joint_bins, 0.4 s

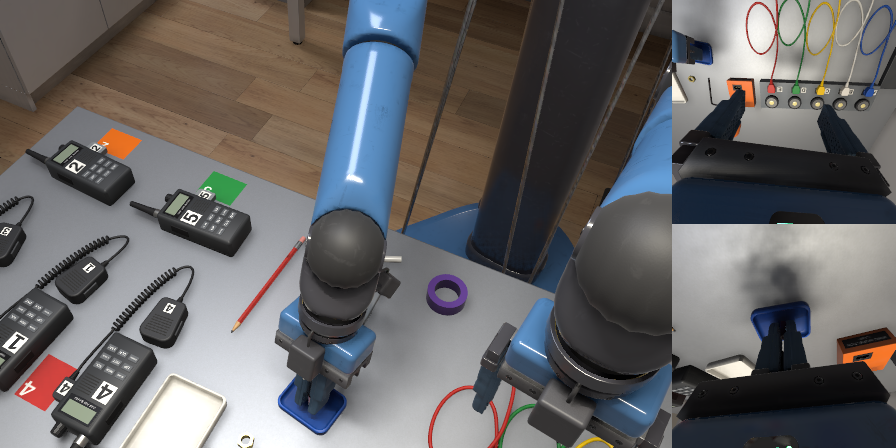R joints -25 30 43 -8 -59 28, 603 0 807, 28 0 -96, 0 100 0, 8. L joints 2 30 85 0 -115 -2, 596 230 1026, 0 0 -100, 0 100 0, 94. Torso joints 780. Camera 862 214 1541, -51 -36 -78, -58 82 0

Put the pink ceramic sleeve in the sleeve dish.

128 128 129 128 128 128 90 128 128 128 128 128 128 255 128
